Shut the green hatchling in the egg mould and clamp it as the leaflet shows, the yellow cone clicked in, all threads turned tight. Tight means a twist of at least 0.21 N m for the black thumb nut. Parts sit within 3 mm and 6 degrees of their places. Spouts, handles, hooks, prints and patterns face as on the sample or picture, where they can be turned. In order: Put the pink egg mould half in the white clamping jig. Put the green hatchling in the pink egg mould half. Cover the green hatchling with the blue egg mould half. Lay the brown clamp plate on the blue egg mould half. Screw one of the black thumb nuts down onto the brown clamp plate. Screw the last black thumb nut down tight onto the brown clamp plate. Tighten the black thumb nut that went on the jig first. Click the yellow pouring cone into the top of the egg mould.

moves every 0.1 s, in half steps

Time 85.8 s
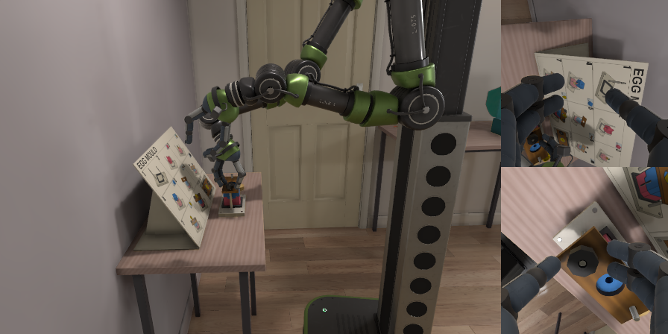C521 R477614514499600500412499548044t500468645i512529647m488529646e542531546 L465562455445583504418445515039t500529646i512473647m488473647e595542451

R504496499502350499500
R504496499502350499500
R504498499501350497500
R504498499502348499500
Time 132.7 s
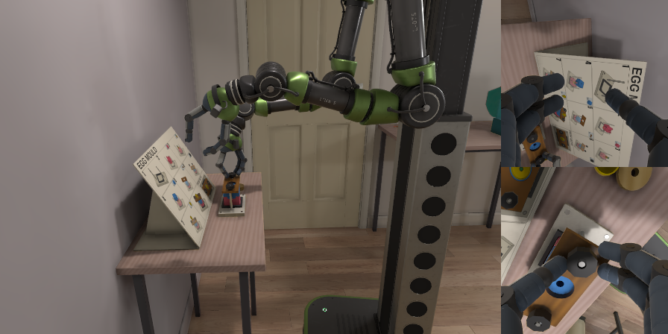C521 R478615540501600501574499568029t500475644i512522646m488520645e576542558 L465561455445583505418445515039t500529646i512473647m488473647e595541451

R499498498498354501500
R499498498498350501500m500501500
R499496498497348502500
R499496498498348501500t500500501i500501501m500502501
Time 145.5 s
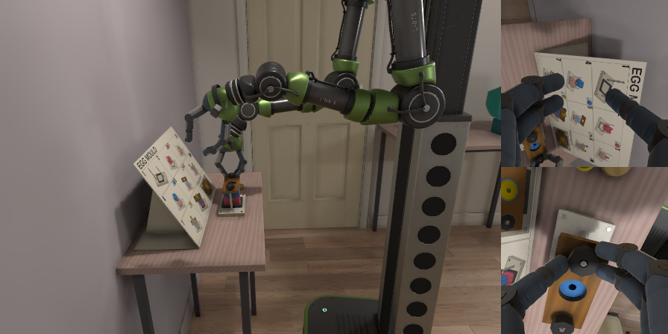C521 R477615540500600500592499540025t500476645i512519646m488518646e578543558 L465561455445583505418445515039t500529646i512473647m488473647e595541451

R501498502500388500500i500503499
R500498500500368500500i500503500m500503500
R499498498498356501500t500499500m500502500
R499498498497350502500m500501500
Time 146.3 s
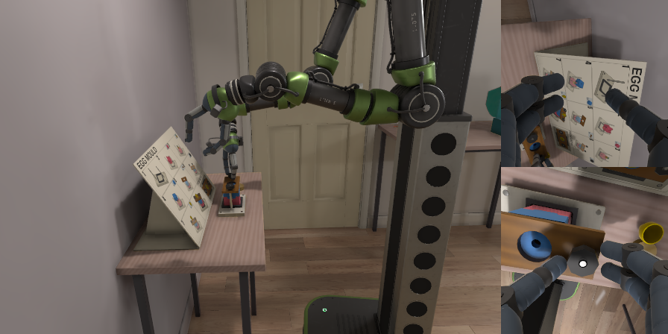C521 R477615540499600501462499592032t500474645i512524646m488523646e557538559 L465561455445583504418445515039t500529646i512473647m488473647e595541451

R502496499499348498500t500504500i500496500m500496500
R503498498499352498500t500504500
R503498498501388497500t500504500i500495500m500495500
R504500499501438497500t500505498i500497499m500497499
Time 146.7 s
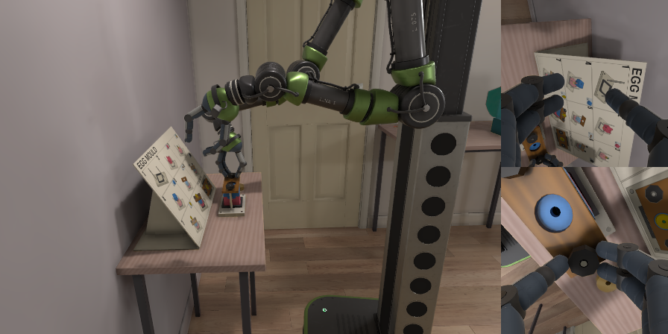C521 R477615539499600500409500542025t500477645i512519646m488518646e544532555 L465561455445583504418445515039t500529646i512473647m488473647e596541451

R503500501502510499500t500514495i500490497m500490497
R501502502500574500500t500524489i500482493m500483493
R501500502500620500500t500527487i500479491m500480491
R501498502498642501500t500528486i500478490m500479491
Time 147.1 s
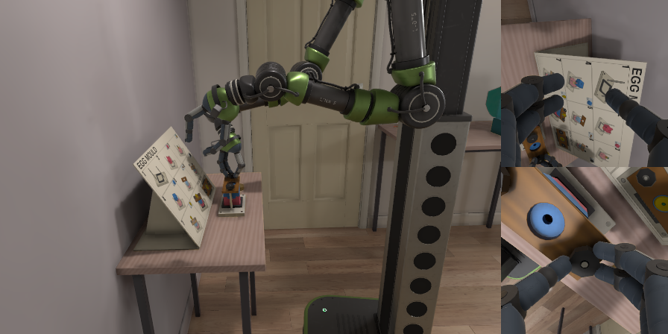C521 R477615539500600501430499571019t500480644i512516645m488516645e546533556 L465561455445583505418445515039t500529646i512473647m488473647e596541451

R501498502498650501500t500527487
R501498502498652501500i500479491
R501498502498652501500
R501498502498652501500
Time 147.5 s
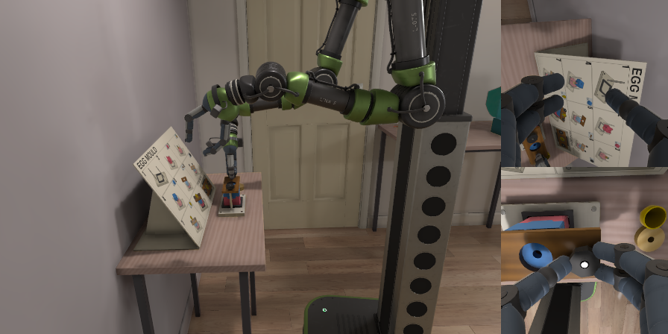C521 R477615539500600502505498600019t500480644i512516645m488515645e560539559 L465561455445583505418445515039t500529646i512473647m488473647e595541451

R501498502497652502500
R502498503497652502500
R504496502498644504500
R504498502499636503500
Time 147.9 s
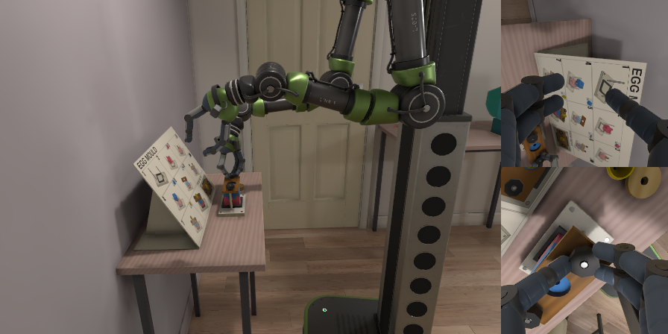C521 R477615539502600501576498565019t500480644i512516645m488515645e573542558 L465561454445583505418445515039t500529646i512473647m488473647e595541451

R503496501501614504500t500517493i500487495m500488495
R503494501499576506500t500503499i500498499m500498499
R503492501498528504500t500499500i500501500m500501500
R501494502499470503500t500498500i500502500m500502500
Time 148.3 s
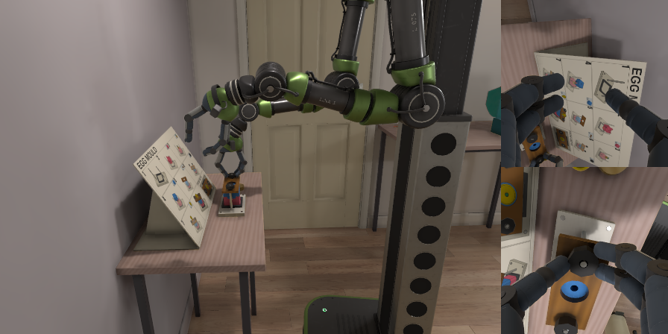C521 R478615539500600500595500532023t500477644i512518646m488517645e578543558 L465561455445583505418445515039t500529646i512473647m488473647e595541451

R501494502500426500500t500498500i500503500m500503500
R500496500500392500500t500498500i500503500m500503500
R500498500498370501500m500503500
R499498498498356501500t500500499
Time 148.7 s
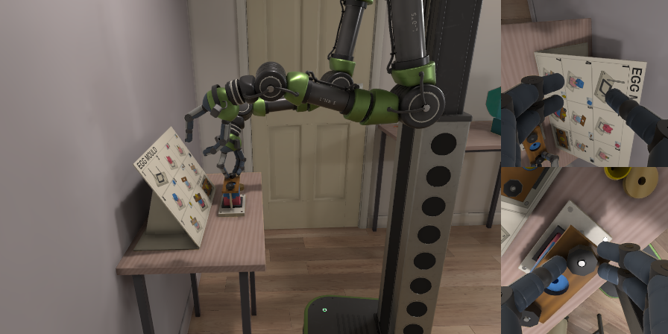C521 R478615540501600501562498578029t500474644i512520646m488520645e574542558 L465561455445583505418445515039t500529646i512473647m488473647e595541451

R499498498497350502500m500501500
R497496499497348502500
R499496498498348501500t500500501i500503500m500503500
R499496498498348501500i500504500m500504500
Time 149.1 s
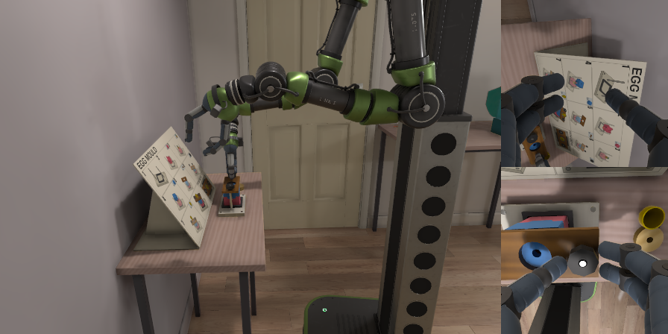C521 R477615540499600501484499599030t500475644i512522646m488522645e561539559 L465561455445583504418445515039t500529646i512473647m488473647e595541451

R502498499499350498500
R502498499501350497500t500500501i500502501m500502501
R502496499501352497500t500499501m500502501
R503496498501382497500i500501501
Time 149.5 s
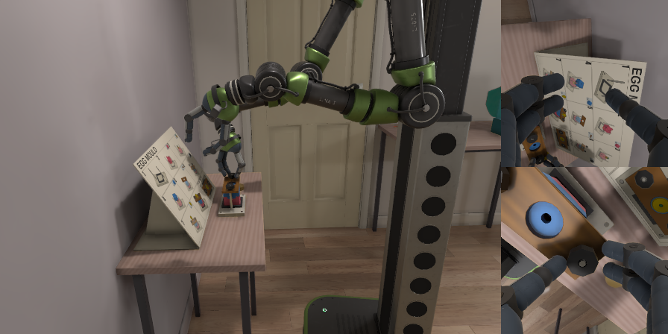C521 R477615540499600501416499555034t500474645i512525647m488525646e547533556 L465561455445583504418445515039t500529646i512473647m488473647e596541451

R503496498499428498500
R504498499499468498500
hold
Rt500499500
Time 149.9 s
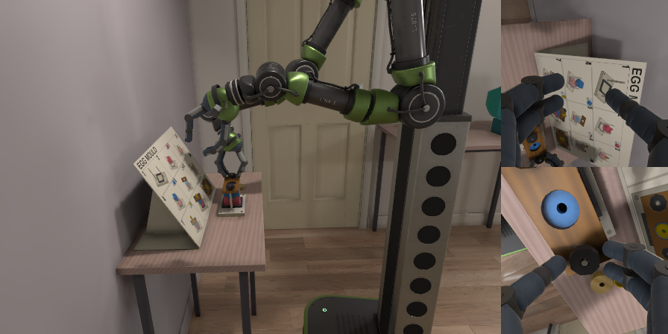C521 R477614539500600500406500535035t500474645i512525647m488525646e543531555 L465561455445583505418445515039t500529646i512473647m488473647e596541451

hold
R500496500t500505500i500494500m500495500
R500492500t500507500m500490500
R502488499500502500500t500505500i500494500m500495500
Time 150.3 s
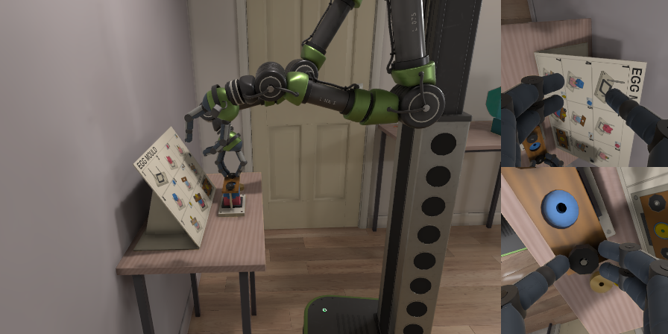C521 R477614539500600500406500535026t500478646i512521647m488519647e542531554 L465561455445583505418445515039t500529646i512473647m488473647e596541451

Rt500501500i500494500m500495500
R501494502500508500500t500505498i500496499m500498499
R501502502500522500500t500518493i500487495m500487496
R501508502500544500500t500519492i500487494m500487495
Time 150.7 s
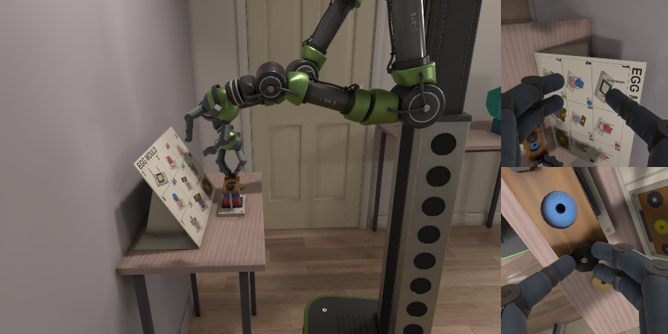C521 R477613539500600500409500541012t500485643i512514645m488514645e543531555 L465561455445583505418445515039t500529646i512473647m488473647e596541451

R501508502501578502500t500511496i500492497m500492497
R503508501501608502500t500509497
R503508501500630500500t500510496i500492497m500492497
R503508501498638501500t500511496i500491497
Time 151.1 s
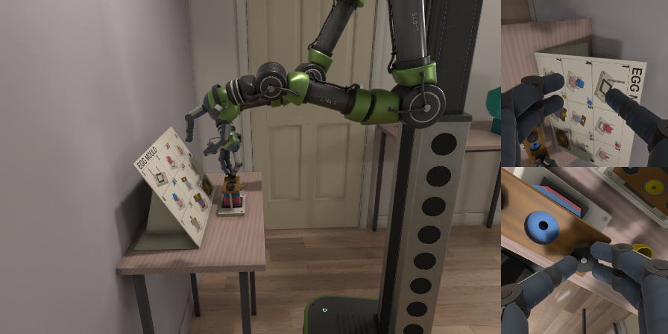C521 R477613539500600501445499584012t500485643i512514645m488514645e549534557 L465561455445583505418445515039t500529646i512473647m488473647e595541451

R503508501498642501500t500512496m500491497
R503508501498642501500i500490496m500490496
R503508501498642501500t500513495i500489496
R503508501498642501500
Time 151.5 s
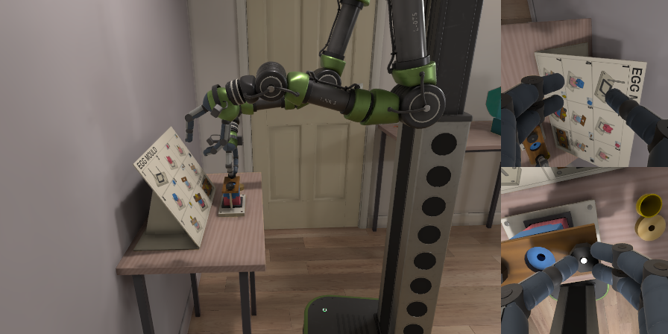C521 R477613539500600501520499598012t500485643i512514645m488514645e563540559 L465561455445583505418445515039t500529646i512473647m488473647e595541451

R503508501500644500500t500515494i500488495m500488495
R503508501498642501500i500487495
R503508501499634503500t500516493m500487495
R503508501499624503500
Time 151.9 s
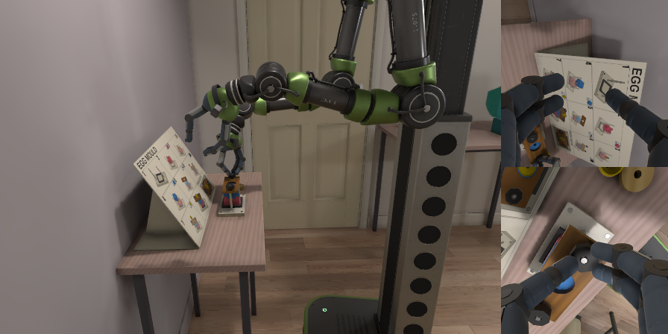C521 R477613539501600500582499557012t500486643i512514645m488514645e575542558 L465561454445583505418445515039t500529646i512473647m488473647e595541451

R500504500499592503500t500512495i500490496m500491496
R500500500t500499500i500501499m500501499
R503498501500496500500t500490502i500510501m500510501
R503498501500444500500t500487503i500511501m500512501
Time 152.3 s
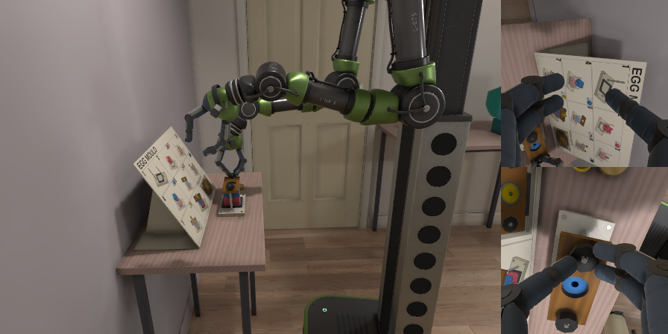C521 R477613540500600500594500535020t500482643i512519646m488519645e578543558 L465561455445583505418445515039t500529646i512473647m488473647e595541451

R503500501500402500500t500485504i500511502m500511502
R500500500501374502500t500492502i500505501m500505501
R499498498499358503500t500498500
R497496499498352501500t500501499
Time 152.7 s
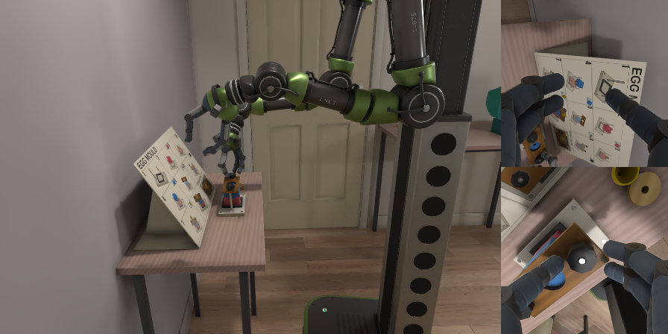C521 R478614540501600502552498586038t500472646i512526647m488526647e573542558 L465561455445583504418445515039t500529646i512473647m488473647e595541451

R497496499497348502500
R497496499497348499500t500501500
R499496498497348499500
R502496499499348498500
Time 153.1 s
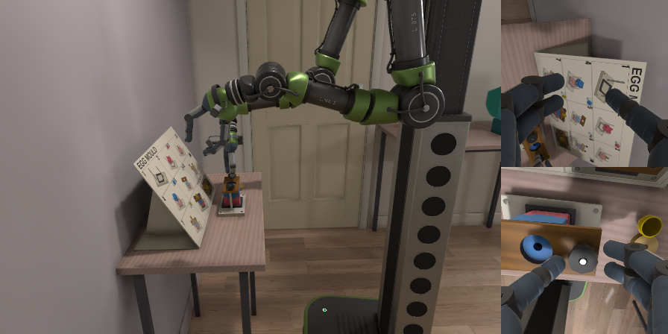C521 R477613540499600501471499596036t500473646i512526647m488526647e559538559 L465561455445583504418445515039t500529646i512473647m488473647e595541451

R503498498499366498500t500506500i500494500m500493500
R503498498499410498500t500510500m500490500
Rt500505500i500494500m500495500
Rt500499500i500494500m500495500
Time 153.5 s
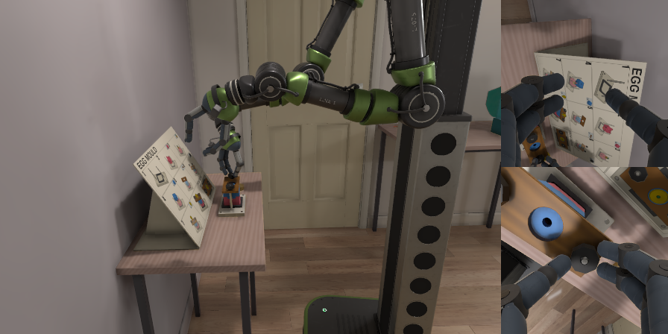C521 R477613539500600500429500571024t500478646i512520647m488519647e548534557 L465561455445583505418445515039t500529646i512473647m488473647e596541451

R502500503502504499500t500503499i500498499m500498499
R502504503500522500500t500508498i500497499m500496499
R501508502500546500500i500498499m500496499
R501506502500582500500
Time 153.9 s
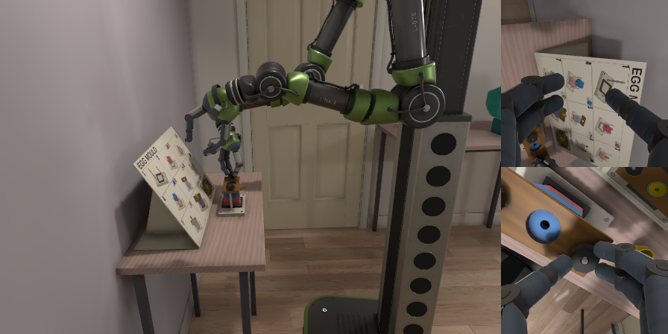C521 R477614539500600500439500580020t500480645i512517646m488517646e549534557 L465561455445583505418445515039t500529646i512473647m488473647e596541451

R501506502500610500500
R502506503500630500500
R502504503500638500500
R502504503500642500500
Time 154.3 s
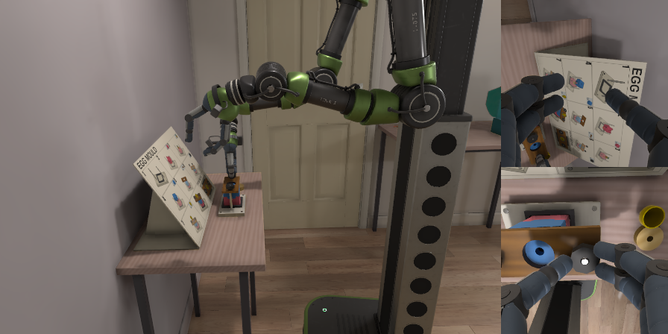C521 R477614539501600501503499600020t500480645i512517646m488517646e560539559 L465561454445583505418445515039t500529646i512473647m488473647e595541451

R504504502499642503500
R504504502499642503500
R504504502499638503500
R504504502499632503500
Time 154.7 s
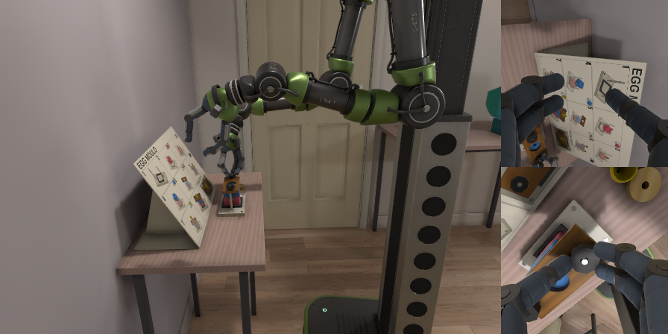C521 R477614539501600501572499569020t500480645i512517646m488517646e573542558 L465561454445583505418445515039t500529646i512473647m488473647e595541451

R503504501499620503500m500496499
R503504501501588504500
hold
R503504501499522503500
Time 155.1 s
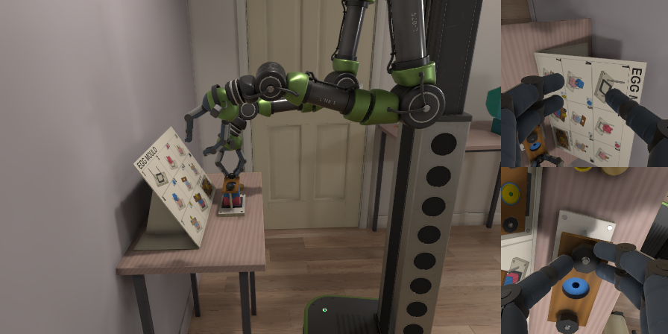C521 R477614539500600500595500530020t500481645i512517646m488517646e578543558 L465561455445583505418445515039t500529646i512473647m488473647e595541451

hold
hold
hold
R503500501t500502499m500497499
R506496501502496499500t500501500i500499500m500499500
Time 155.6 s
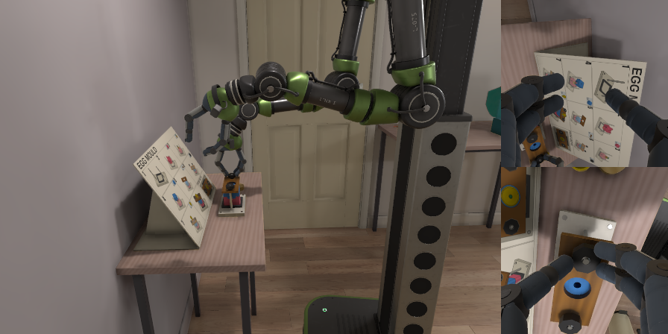C521 R477614539500600500596500528020t500480645i512518646m488518646e578543558 L465561455445583505418445515039t500529646i512473647m488473647e595541451

R506496501502466499500t500499500i500501500m500501500
R506496501502428499500t500497500i500503500m500503500
R503498501500394500500t500497500i500505500m500505500
R500498500498370501500t500495500i500506500m500507500
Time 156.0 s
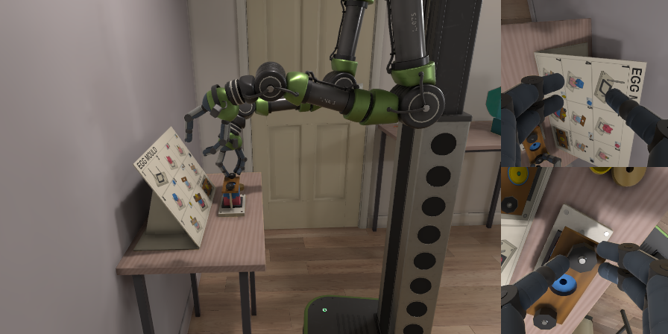C521 R478613540501600501578498562028t500476646i512521646m488521646e577543558 L465561455445583505418445515039t500529646i512473647m488473647e595541451

R499498498497358502500t500495500i500505500
R497496499497350502500t500496500
R497496499497348502500t500499500i500502500
R497496499498348501500
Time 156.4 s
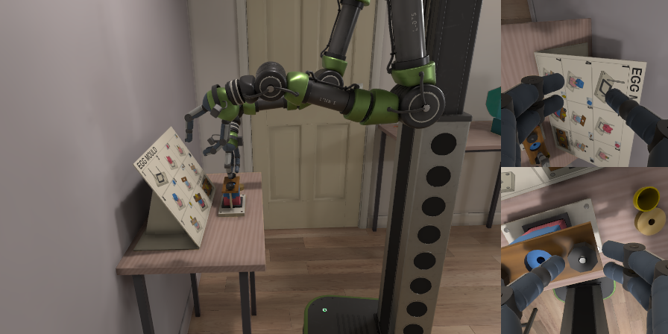C521 R477613540500600501508499600036t500472646i512525646m488525647e566540559 L465561455445583504418445515039t500529646i512473647m488473647e595541451

R499496498497374499500t500509500i500492500m500495500
R501496497499420498500t500511500i500490500
Rt500505500i500496500m500495500
R503498501500490500500t500500499i500496500m500495500
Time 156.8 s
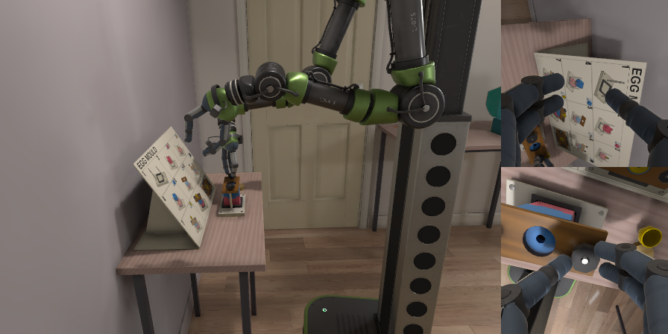C521 R477613539500600500464500593023t500479646i512518646m488520647e555537558 L465561455445583505418445515039t500529646i512473647m488473647e596541451

R504502502500508500500t500499499m500495500
R502506503500524500500t500504499i500499500m500499500
R501508502500554500500t500508498i500498499m500498499
R501506502500590500500i500498499
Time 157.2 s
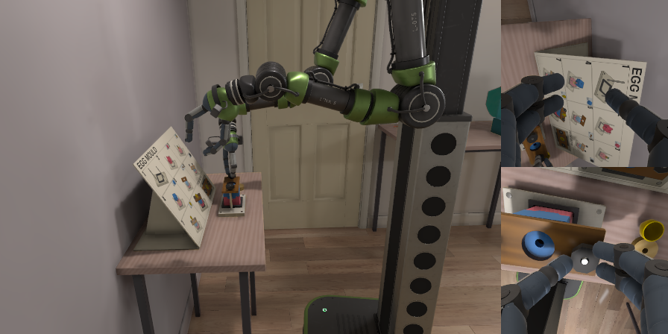C521 R477614539500600500480500598020t500481645i512516646m488518646e557538559 L465561455445583505418445515039t500529646i512473647m488473647e596541451

R503504501500596500500t500506499i500498499m500498499
R504504502498570501500m500497499
hold
R502504503500514500500i500497499
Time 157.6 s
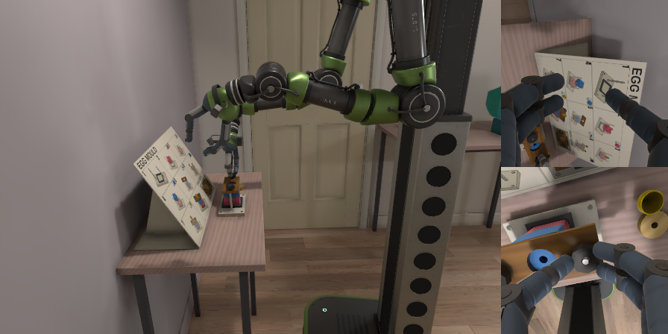C521 R477614539500600499516501599019t500481645i512516646m488518646e564540559 L465561455445583505418445515039t500529646i512473647m488473647e595541451

hold
hold
hold
R504504502501544502500
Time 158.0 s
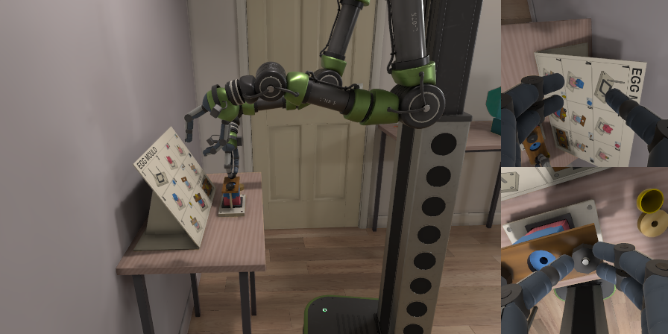C521 R477614539500600500518500598019t500481645i512516646m488518646e565540559 L465561455445583505418445515039t500529646i512473647m488473647e595541451

R504504502501578502500
R504504502500578500500i500498500
R504504502500550500500
hold
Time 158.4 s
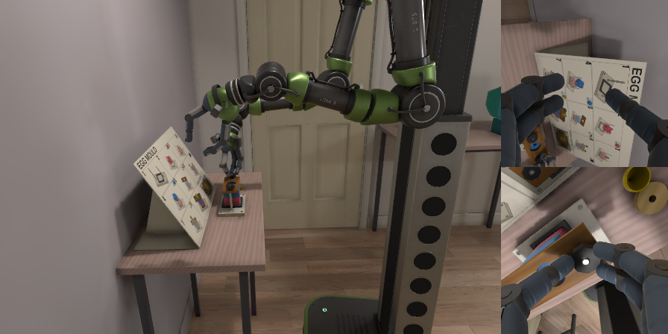C521 R477614539500600500552500586019t500481645i512516646m488518646e571542559 L465561455445583505418445515039t500529646i512473647m488473647e595541451

hold
hold
hold
R504504502500544500500
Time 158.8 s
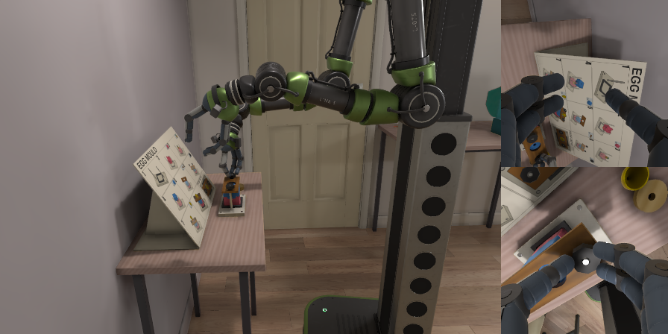C521 R477614539500600500553500585019t500481645i512516646m488518646e571542559 L465561455445583505418445515039t500529646i512473647m488473647e595541451

R504504502500580500500
R504504502500578500500
hold
R503504501501522502500
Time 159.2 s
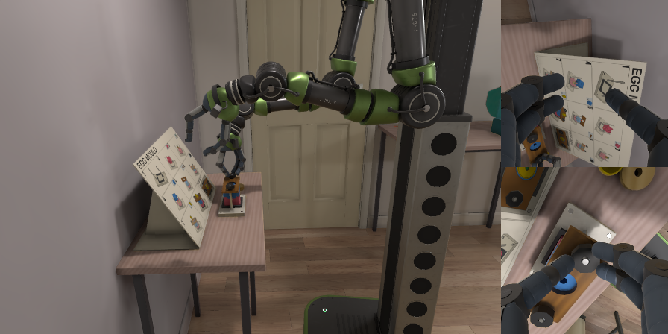C521 R477614539500600500580500560018t500482645i512516646m488518646e576542558 L465561455445583505418445515039t500529646i512473647m488473647e595541451

R503504501501508502500
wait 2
R506500501500500500500t500502500i500499500m500498500
Rt500499500i500499500m500499500
R504506502t500498500i500502500m500502500
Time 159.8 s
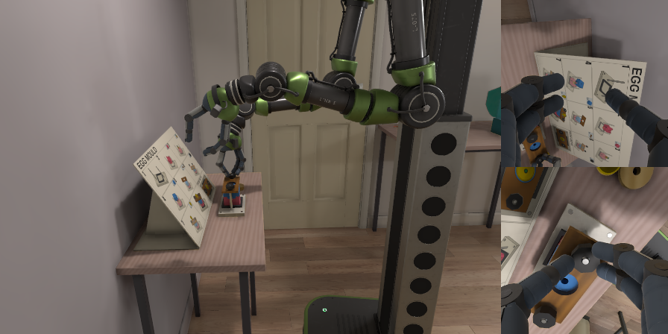C521 R477613539500600500581500559019t500481645i512516646m488518646e576542558 L465561455445583505418445515039t500529646i512473647m488473647e595541451

R503512501500498500500t500497500i500503500m500503500
R503514501500500500500t500497500i500505500m500505500
Rt500505499i500498500m500497500
R503504501500502500500t500508498i500495499m500494499
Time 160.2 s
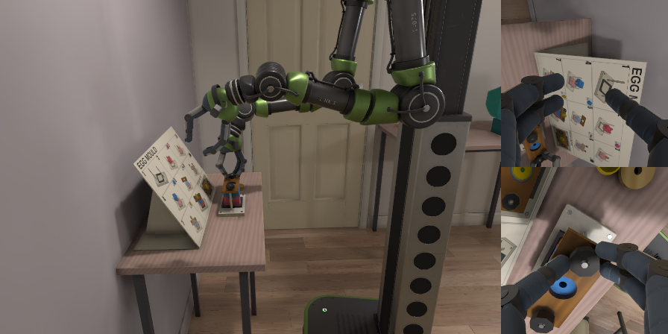C521 R477615539500600500581500559025t500479645i512519646m488521646e576542558 L465561455445583504418445515039t500529646i512473647m488473647e595541451

Rt500509498i500494499m500493499
R503498501500502500500t500508497i500494498
Rt500509497i500494498m500494498
R503498501500502500500t500510497i500493498m500494498
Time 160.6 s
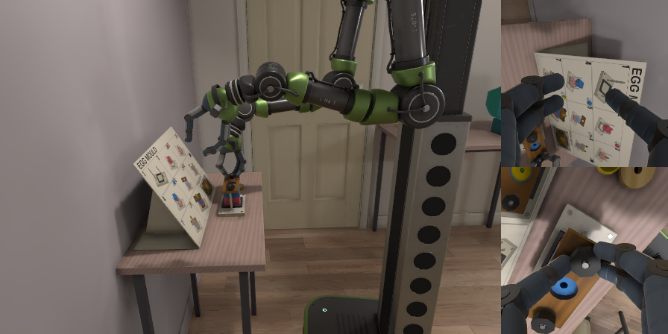C521 R477615539500600500581500558021t500480645i512517646m488519646e576542558 L465561455445583505418445515039t500529646i512473647m488473647e595541451

R503500501500504500500m500493498
R503498501500516500500t500511496i500492498
R503498501500530500500t500512495i500491497m500492497
R503498501500540500500
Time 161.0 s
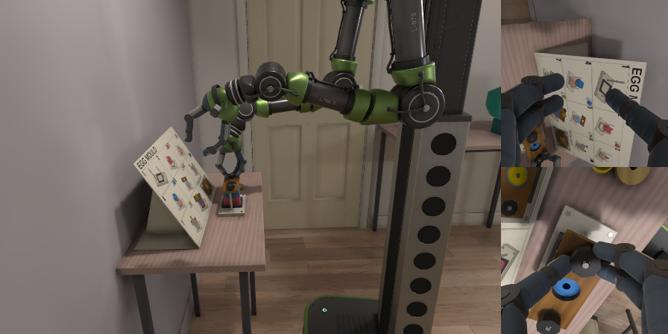C521 R477615539500600500586500550020t500481645i512517646m488518646e577543558 L465561455445583505418445515039t500529646i512473647m488473647e595541451

R503498501500542500500t500513495i500490497m500491497
R503498501501532502500t500514495
hold
Rt500516494i500489496m500489496
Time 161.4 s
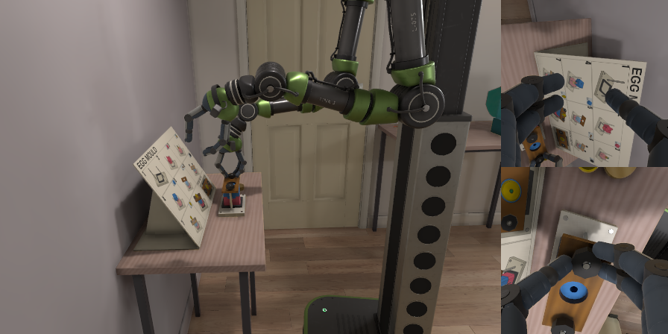C521 R477615540500600501593500536020t500480645i512516646m488519646e578543558 L465561455445583504418445515039t500529646i512473647m488473647e595541451

hold
Rt500517493i500488495m500487495
hold
Rt500511496i500492497m500492497
Rt500502500i500499500m500499500
R506498498499500498500t500499500i500501500m500501500
Rt500498500i500503500m500502500
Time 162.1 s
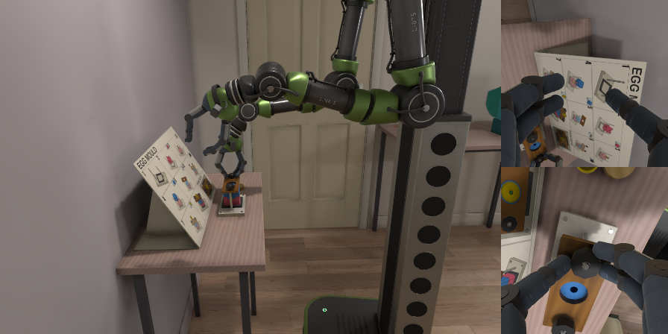C521 R477615540500600501593500536024t500478645i512517646m488520646e578543558 L465561455445583504418445515039t500529646i512473647m488473647e595541451

Rt500497500i500504500m500504500
Rt500495500i500508500m500506500
Rt500495500i500508500
Rt500497500i500506500
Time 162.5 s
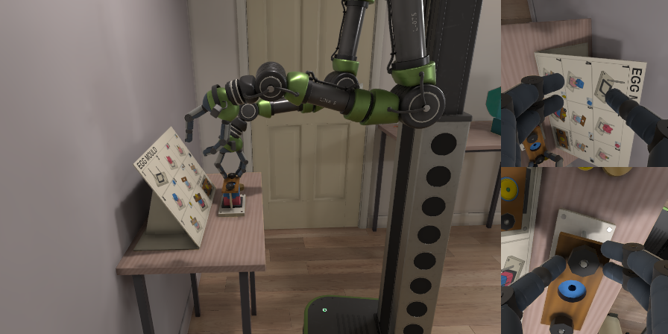C521 R477615539500600500593500536035t500473645i512525646m488525646e578543558 L465561455445583505418445515039t500529646i512473647m488473647e595541451

Ri500502500
R501488502
R500474500t500499500i500501500m500502500
R501462497502488499500
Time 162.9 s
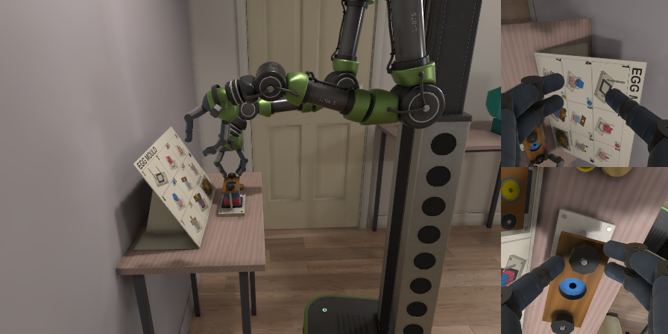C521 R477613539500600500593500536038t500472645i512526646m488527646e578543558 L465561455445583504418445515039t500529646i512473647m488473647e595541451

R499458496504474495500
R502464492509448492500
R499470488511426488500
R499480484516410487500
